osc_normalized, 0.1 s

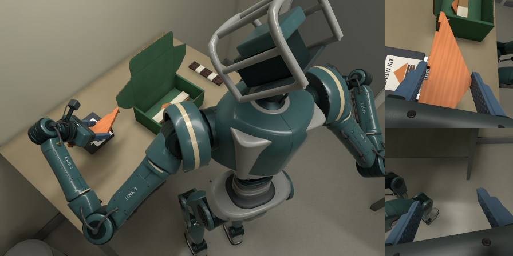R 198 -378 140, 44 44 -79, 71 -70 1, 80. L 284 434 178, 33 -62 -72, -88 -47 0, 63. Base. Camera -313 366 973, 51 -24 -82, -36 -93 5

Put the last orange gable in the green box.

[0.000, 0.000, 0.000, 0.000, 0.000, 0.000, -0.46, 0.014, -0.139, -0.020, 0.000, 0.000, 0.000, 0.19, 0.000, 0.000, 0.000]
